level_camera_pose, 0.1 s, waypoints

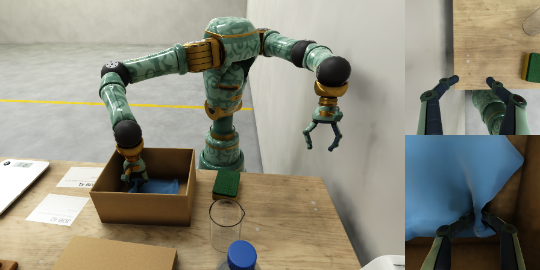R -189 476 459, 0 100 -7, -100 0 6, 1, tips 0 0 93, 0 12 95. L 275 331 442, -7 93 -35, -98 0 17, 35, tips 0 23 96, 0 -23 96. Camera 490, -1 55 83, 100 2 0
R453619365500600493400500506001t500500500i500500500 L569583360493593465402500517035t500500500i500500500

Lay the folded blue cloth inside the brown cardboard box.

R453619365500600493400500506046t500469502i500515503 L569583360494593464402500518035i500499500
